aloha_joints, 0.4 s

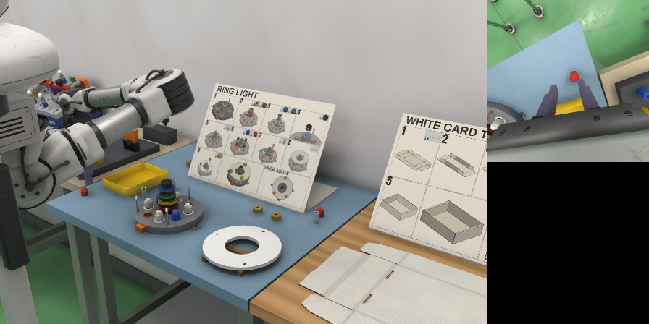R joints 18 107 -96 119 -77 77 -70, 559 281 59, -1 0 -100, 20 98 0, 39. Torso joints 594. Base. Camera -219 -927 668, 72 58 -38, 62 -78 -2
[0.308, 1.869, -1.674, 2.071, -1.344, 1.344, -1.222, 0.35, 0.594, 0.000, 0.000, 0.000]

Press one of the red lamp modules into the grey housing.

[0.264, 1.850, -1.709, 2.044, -1.377, 1.322, -1.178, 0.35, 0.594, 0.000, 0.000, 0.000]
